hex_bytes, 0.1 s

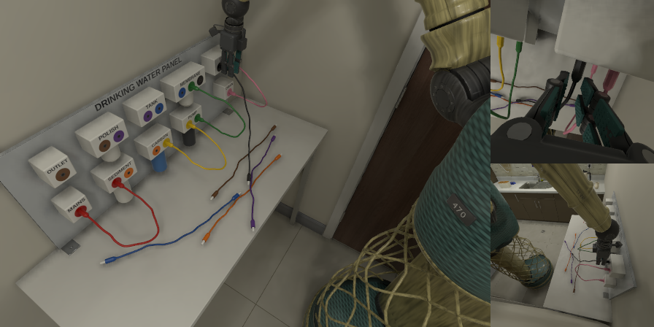R -34 559 1012, -7 100 6, 55 -1 84, 22. Base. Camera 867, 3 72 69, 100 -4 0

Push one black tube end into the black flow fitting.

7C48058007F17D87FFCD8800800800
